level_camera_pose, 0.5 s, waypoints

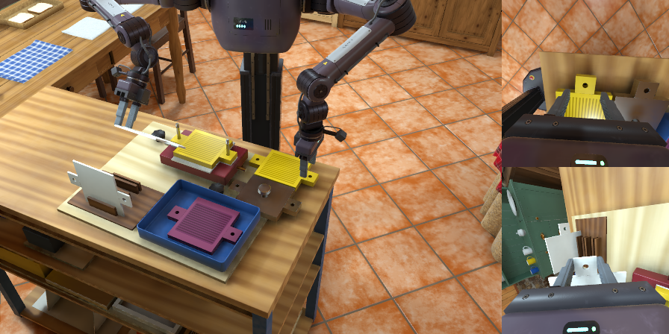R -390 865 1167, -31 72 -62, 33 69 64, 43. L 157 985 1101, 0 100 0, -46 0 -89, 58. Base. Camera 1052, -1 67 75, 100 2 0
R403716542469572438533569564043 L539746525500600500454500411058 B500500500

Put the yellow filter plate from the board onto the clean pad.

R427717553492598484545518587032 L540749525500600500454500411058
